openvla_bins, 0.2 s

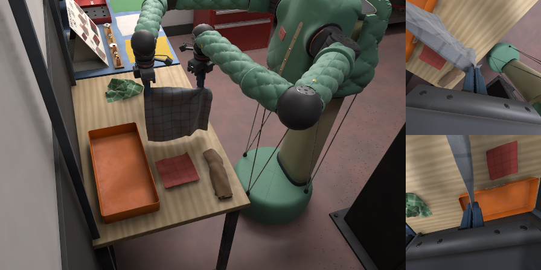R -212 -166 1358, -4 73 69, 31 66 -68, 2. L -9 -208 1413, -6 69 72, 68 -50 54, 2. Base. Camera 2011, 5 -69 -72

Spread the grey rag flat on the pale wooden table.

124 126 142 126 129 128 1 125 126 143 128 130 129 0 128 128 128
